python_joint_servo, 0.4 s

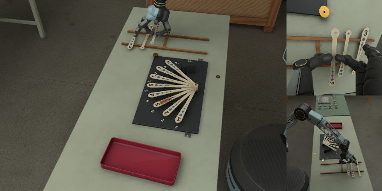R joints 33 46 -4 87 9 40 -26, 714 -452 49, 14 -4 -99, 95 -29 15, 5, tips 0 -17 158, 30 95 176, 0 12 161, -30 95 176. Torso joints 506. Camera 855 937 1008, -3 -70 -71, -100 8 -4
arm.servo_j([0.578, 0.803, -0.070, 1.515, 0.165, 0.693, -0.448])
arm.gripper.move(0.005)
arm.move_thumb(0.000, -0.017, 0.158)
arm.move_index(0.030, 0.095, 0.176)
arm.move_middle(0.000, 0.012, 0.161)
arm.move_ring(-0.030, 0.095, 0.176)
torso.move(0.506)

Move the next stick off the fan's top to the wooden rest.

arm.servo_j([0.583, 0.847, -0.066, 1.519, 0.171, 0.633, -0.450])
arm.gripper.move(0.000)
arm.move_thumb(0.000, -0.013, 0.156)
arm.move_index(0.030, 0.095, 0.175)
arm.move_middle(0.000, 0.004, 0.156)
